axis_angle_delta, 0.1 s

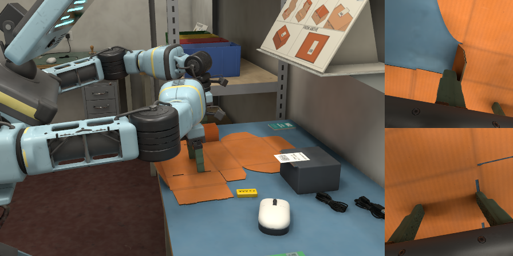R 580 -2 16, 11 0 -99, -5 -100 0, 89. L 661 173 61, 8 3 -100, -6 -100 -4, 0. Base. Camera 291 -1000 474, 26 91 -32, 96 -28 -3

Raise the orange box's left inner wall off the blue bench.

right position: 0.0 0.0 -0.7; rotation: 0.93 0.34 -0.14 0.6; gripper: 8.9
left position: -1.2 4.6 0.5; rotation: -0.97 0.23 -0.08 0.1
base: 0.0 0.0 0.0
